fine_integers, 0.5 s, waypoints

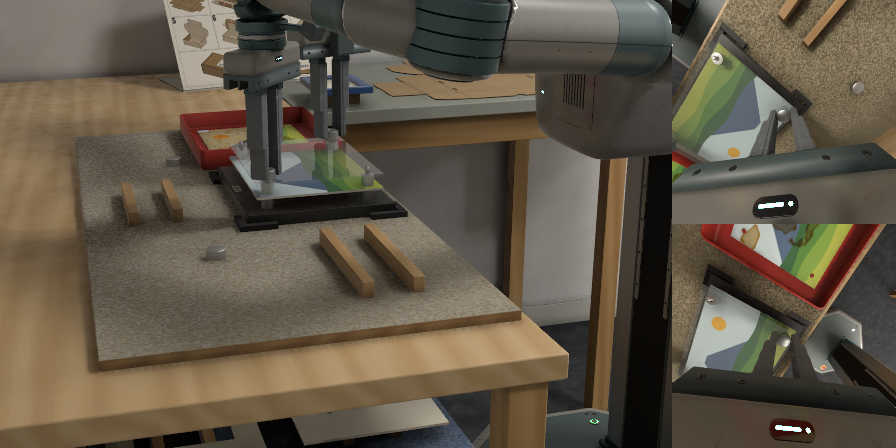R 484 -96 86, 0 0 -100, -93 -36 0, 24. L 627 108 86, 0 0 -100, 65 76 0, 24. Base. Camera 882 1459 452, -24 -92 -31, -97 26 -1
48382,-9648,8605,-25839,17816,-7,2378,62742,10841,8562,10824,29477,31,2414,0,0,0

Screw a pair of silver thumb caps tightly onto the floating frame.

48327,-9576,8655,-26380,17026,7,3878,62712,10813,8628,9926,29804,27,3914,-23,-60,1
